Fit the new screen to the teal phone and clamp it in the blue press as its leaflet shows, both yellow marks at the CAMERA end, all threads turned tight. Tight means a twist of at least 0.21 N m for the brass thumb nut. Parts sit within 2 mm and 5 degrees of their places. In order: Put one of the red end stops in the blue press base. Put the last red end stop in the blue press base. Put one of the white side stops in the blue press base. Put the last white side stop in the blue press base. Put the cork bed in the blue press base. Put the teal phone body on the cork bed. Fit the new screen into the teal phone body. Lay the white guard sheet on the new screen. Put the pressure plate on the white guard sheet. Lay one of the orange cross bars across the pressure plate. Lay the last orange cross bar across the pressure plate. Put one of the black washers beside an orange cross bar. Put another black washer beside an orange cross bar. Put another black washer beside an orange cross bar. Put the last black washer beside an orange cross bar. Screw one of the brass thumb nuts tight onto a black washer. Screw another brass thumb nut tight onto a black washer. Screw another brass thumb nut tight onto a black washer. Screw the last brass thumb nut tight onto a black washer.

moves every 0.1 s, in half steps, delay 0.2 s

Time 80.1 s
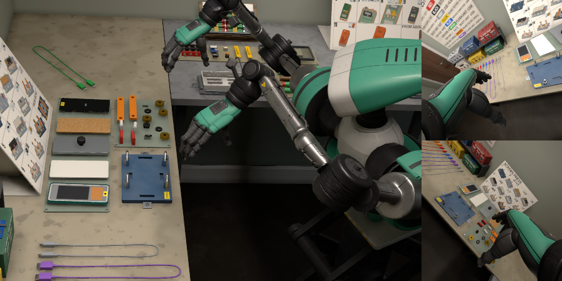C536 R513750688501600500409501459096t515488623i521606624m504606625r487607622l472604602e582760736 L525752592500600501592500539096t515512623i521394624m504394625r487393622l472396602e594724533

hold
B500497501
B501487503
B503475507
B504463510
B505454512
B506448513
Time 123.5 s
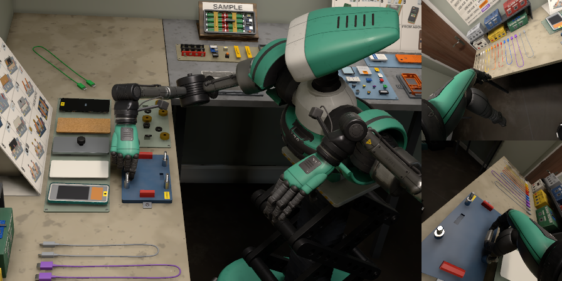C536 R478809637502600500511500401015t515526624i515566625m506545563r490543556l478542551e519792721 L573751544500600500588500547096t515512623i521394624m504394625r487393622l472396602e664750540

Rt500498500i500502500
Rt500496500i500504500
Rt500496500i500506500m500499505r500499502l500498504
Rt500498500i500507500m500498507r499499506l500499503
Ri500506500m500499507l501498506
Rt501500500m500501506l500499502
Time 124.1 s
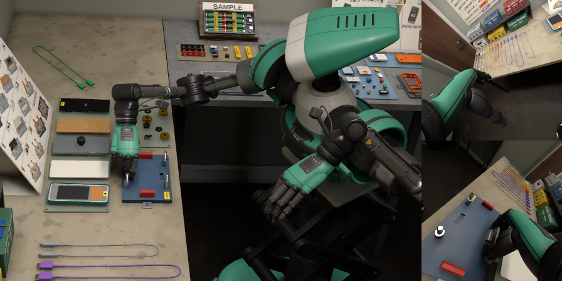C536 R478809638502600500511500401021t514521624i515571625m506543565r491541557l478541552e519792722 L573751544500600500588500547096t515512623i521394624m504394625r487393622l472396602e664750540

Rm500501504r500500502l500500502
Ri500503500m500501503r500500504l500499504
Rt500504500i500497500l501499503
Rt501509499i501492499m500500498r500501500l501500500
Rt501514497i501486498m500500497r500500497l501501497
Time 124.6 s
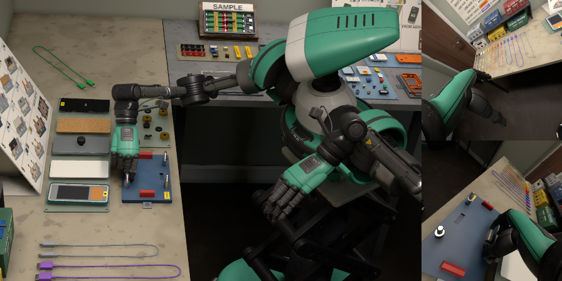C536 R478809638502600500511500401024t515521624i515576625m506544573r490540564l478539558e519792722 L573751544500600500588500547096t515512623i521394624m504394625r487393622l472396602e664750540

R500482500t501510498i501488498m500500497r500500497
R500456500t499493501i499505501m500500502r500500502l500500502
R499430504500506500500t499491501m500500502r500499503l500499503
R499442508500508500500t499491501i499506501m500500502r500500502
R499470506t500497500i500502500m500500502r500500501l500500501
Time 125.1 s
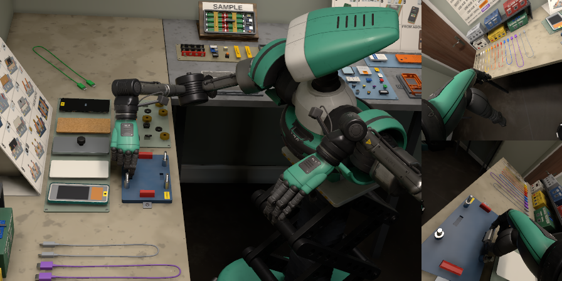C536 R478803638502600500511500401017t515525624i515570625m506543572r490541564l479539558e518790721 L573751544500600500588500547096t515512623i521394624m504394625r487393622l472396602e664750540

Rt500501500
Ri500499500
R500498502
R498484511500508500500
R496468523500516500500
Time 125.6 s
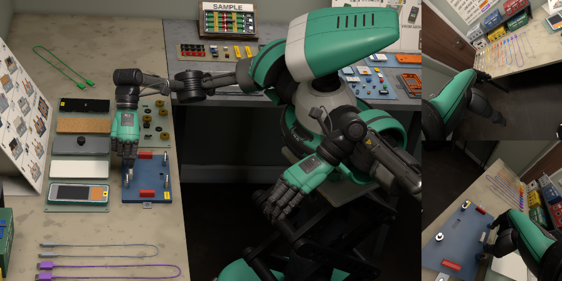C536 R478798639502600500508500400023t515520624i515574625m507543574r490540566l478539559e516788721 L573751544500600501588500547096t515512623i521394624m504394625r487393622l472396602e664750540

R493468540498526502500
R489480555498534502500
R488490559500536500500
R489494555500536500500
R489498551500538500500
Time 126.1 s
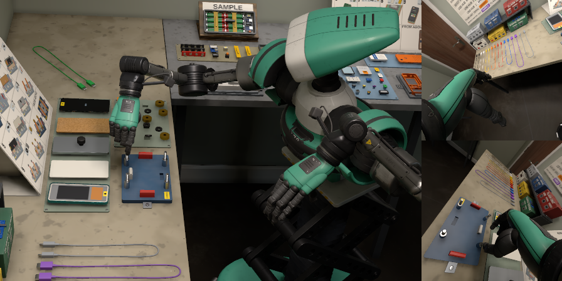C536 R476792648500600500487500401023t515521624i515573625m507543574r490541566l478539559e518786728 L573751544500600501588500547096t515512623i521394624m504394625r487393622l472396602e664750540

R490498548498538500500
R490498548498538500500
R492500546500536500500
R492500546500536500500
R491500544500538500500
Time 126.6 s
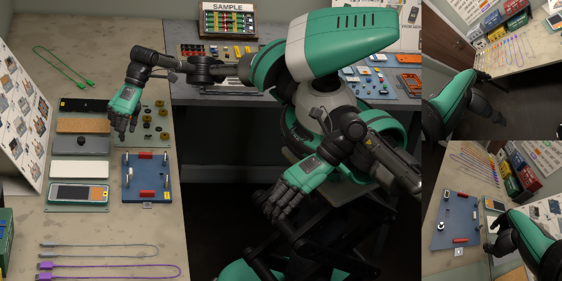C536 R473791660500600499455499411023t515521624i515573625m507543574r490541566l478539559e524784741 L573751544500600501588500547096t515512623i521394624m504394625r487393622l472396602e664750540

R492500546500538502500
R491500544500536502500
R491500544500536500500
R491500544500538500500
R490500546500538500500
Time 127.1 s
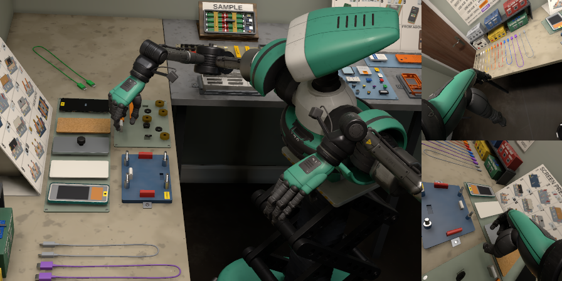C536 R471792672498600499428498431023t515521624i515573625m507543574r490541566l478539559e530780752 L573751544500600501588500547096t515512623i521394624m504394625r487393622l472396602e664750540

R490502546500538500500
R490504548500538500500
R491506550500538502500
R491512552500536502500
R491518550500536500500
